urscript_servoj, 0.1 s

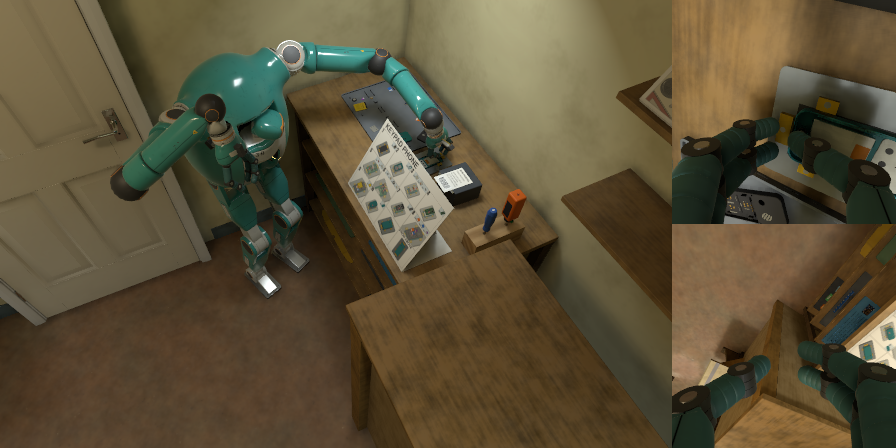R joints 102 79 -41 111 109 -113 -42, 391 -256 1236, 26 2 -97, -23 97 -4, 22, tips 0 -20 145, 12 19 146, -12 19 147. L joints 64 67 -58 72 -116 84 -80, 538 504 855, 6 35 -94, -18 -92 -35, 6, tips 0 12 145, 12 -12 146, -12 -12 147. Torso joints 475. Base. Camera 1195 -707 2275, -42 40 -82, 73 69 -3
servoj([1.7849, 1.3853, -0.7168, 1.9351, 1.9071, -1.9744, -0.7304]) # right
rq_move(211) # right
set_thumb([0.000, -0.020, 0.145]) # right
set_index([0.012, 0.019, 0.146]) # right
set_middle([-0.012, 0.019, 0.147]) # right
servoj([1.1135, 1.1715, -1.0168, 1.2599, -2.0288, 1.4621, -1.4012]) # left
rq_move(242) # left
set_thumb([0.000, 0.012, 0.145]) # left
set_index([0.012, -0.012, 0.146]) # left
set_middle([-0.012, -0.012, 0.147]) # left
set_torso([0.475])
set_base([0.000, 0.000, 0.0000])

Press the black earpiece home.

servoj([1.7886, 1.3809, -0.7181, 1.9325, 1.9055, -1.9766, -0.7287]) # right
rq_move(210) # right
set_thumb([0.000, -0.020, 0.146]) # right
servoj([1.1072, 1.1645, -1.0204, 1.2475, -2.0329, 1.4494, -1.4043]) # left
rq_move(238) # left
set_thumb([0.000, 0.014, 0.146]) # left
set_index([0.012, -0.013, 0.146]) # left
set_base([0.000, 0.000, 0.0002])
